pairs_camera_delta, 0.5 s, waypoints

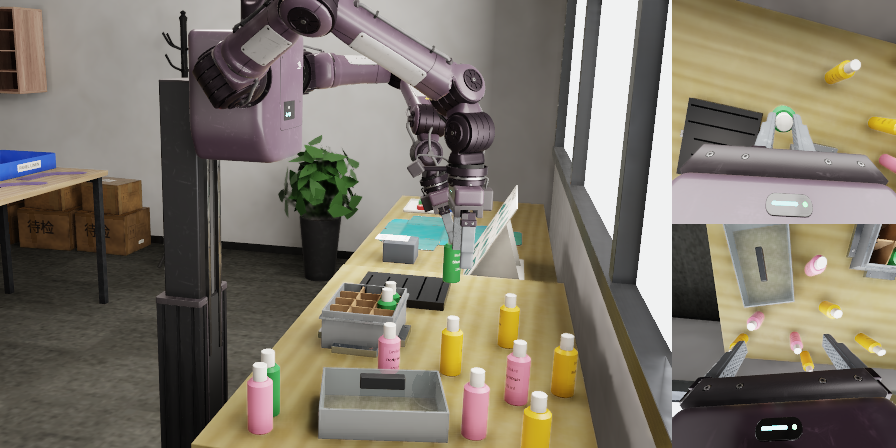R 219 49 1270, -2 97 23, 5 -23 97, 110. L 278 29 1736, 33 93 17, -10 22 -97, 23. Base. Camera 624, 2 -97 -23

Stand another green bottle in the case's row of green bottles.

R: position x=+0 y=+1 z=-1 | L: position x=-142 y=+10 z=-50 rotation rx=+0.3 ry=-10.7 rz=-2.5 grip=-5 | base forward=+0 left=+0 turn_left=+0.0
